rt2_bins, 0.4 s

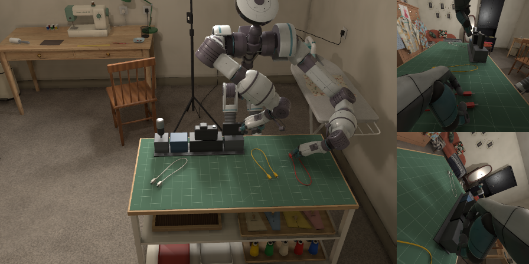R 553 -88 170, -45 -6 -89, -1 -100 7, 10, tips 24 37 133, 26 79 135, 9 55 93. L 593 195 32, -54 -13 -83, -23 97 0, 9, tips 24 -37 133, 26 -79 135, 8 -54 93. Base. Camera 2135 -477 1319, -81 6 -58, 8 100 -1

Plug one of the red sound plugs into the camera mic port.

0 128 128 128 128 128 128 235 128 128 128 128 128 128 128 128 128 111 129 111 128 128 128 235 128 128 128 128 128 128 128 128 128 128 128 128
